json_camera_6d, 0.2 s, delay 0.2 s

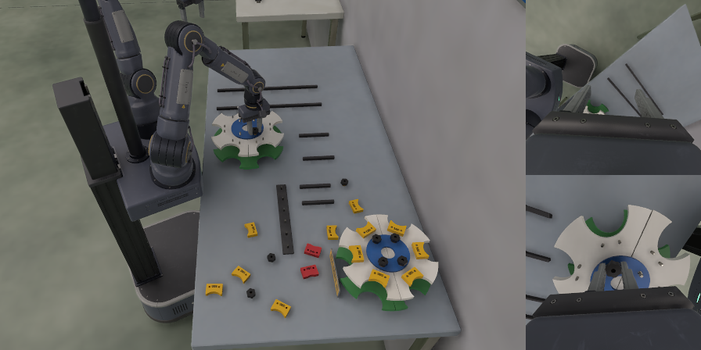R -31 -174 1603, 1 67 74, -89 34 -29, 27. L -282 -639 1687, 1 67 74, 65 -56 50, 81. Base. Camera 2036, -1 -67 -74
{"right": {"position": [-0.031, -0.174, 1.603], "rotation": [0.447, 0.659, -0.605, -0.894, 0.337, -0.294], "gripper": 0.027}, "left": {"position": [-0.282, -0.639, 1.687], "rotation": [-0.757, -0.481, 0.443, 0.654, -0.564, 0.504], "gripper": 0.081}, "base": [0.000, 0.000, 0.000]}

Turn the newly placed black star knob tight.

{"right": {"position": [-0.032, -0.174, 1.603], "rotation": [-0.465, 0.659, -0.592, -0.885, -0.337, 0.320], "gripper": 0.042}, "left": {"position": [-0.282, -0.638, 1.687], "rotation": [-0.757, -0.481, 0.442, 0.653, -0.565, 0.503], "gripper": 0.081}, "base": [0.000, 0.000, 0.000]}
